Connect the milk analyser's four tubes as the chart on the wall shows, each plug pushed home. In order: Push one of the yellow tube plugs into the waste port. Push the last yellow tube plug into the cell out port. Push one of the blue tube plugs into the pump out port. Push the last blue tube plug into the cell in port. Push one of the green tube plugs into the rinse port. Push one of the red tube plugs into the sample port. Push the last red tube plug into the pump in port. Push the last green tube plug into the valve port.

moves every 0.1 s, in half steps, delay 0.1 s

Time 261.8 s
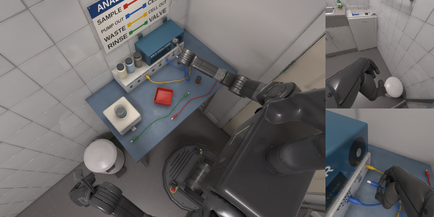C567 R529728424464591519576517563000t517537606i519553608m507545563r490543556l478542551e597693363 L425687257476580555578483560009t518470607i517435608m506456574r490460566l479461560e497702209

R500502500
hold
hold
hold
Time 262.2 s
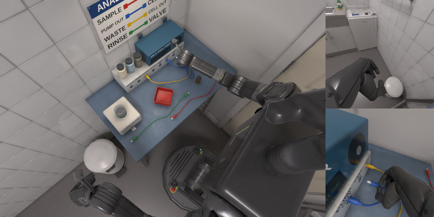C567 R529729424464591519576517562000t517537606i519553609m507545563r490543556l478542551e596693363 L425687257476580555578483560009t518470607i517435608m506456574r490460566l479461560e497702209

R497500503498502498500
R492500508497502497500
R487502515495504495500
R485502518493504495500
R487502513493504495500
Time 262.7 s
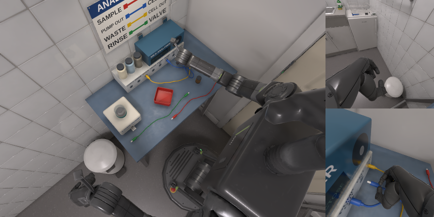C567 R528729425466592518578517561000t517537606i519553609m507545563r490543556l478542551e593693364 L425687257476580555578483560009t518470607i517435608m506456574r490460566l479461560e497702209

R492500508
R493498508
R493498508
R493498508
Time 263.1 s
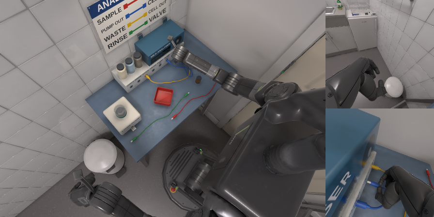C567 R526730428468594515579517559000t517537606i519553609m507545563r490543556l478542551e588691365 L425687257476580555578483560009t518470607i517435608m506456574r490460566l479461560e497702209

R493496508500500500500
R493494508
R491492506t501506497i501494496
Rt502507497i501493496
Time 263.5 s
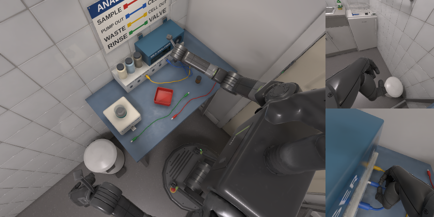C567 R525730429469594515579517559000t516537606i519553609m507545563r490543556l478542551e586690365 L425687257476580555578483560009t518470607i517435608m506456574r490460566l479461560e497702209

Rt502509496i502492495
Rt502509495i502490494
R497496503t502510495i502489493
Rt502511494i501488492
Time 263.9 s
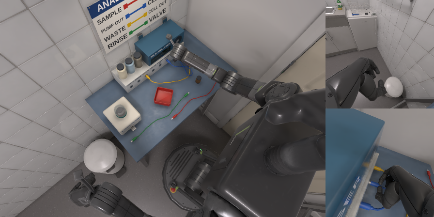C567 R525730429469594515579517558000t517538606i520554609m507545563r490543556l478542551e586690366 L425686257476580555578483560009t518470607i517435608m506456574r490460566l479461560e497702209

R493492504t503517490i503483487r500500501
R491490506503500503500t504521486i504479483
R488488509505500503500t504522485
R484488512505500505500i505478483r500501500
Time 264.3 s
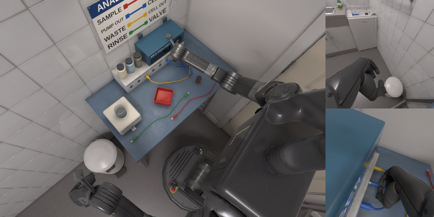C567 R524729429469594515579517558000t516539606i519553609m507545563r490543556l478542551e586690366 L425686257476580555578483560009t518470607i517435608m506456574r490460566l479461560e497702209

R480488513505500505500
R479488515505500505500
R477488517507500505500i506477482r500500499
R479490517507500505500
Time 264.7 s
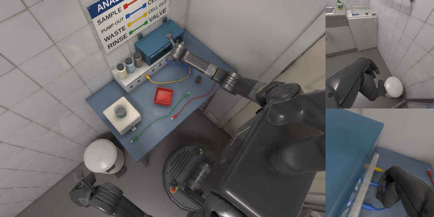C567 R523729430467593518580517558000t516539606i519554609m507545563r490543556l478542551e585690366 L426686257475580555578483560009t518470607i517435608m506456574r490460566l479461560e497702209

R481486517
R481486517505498505500
hold
hold
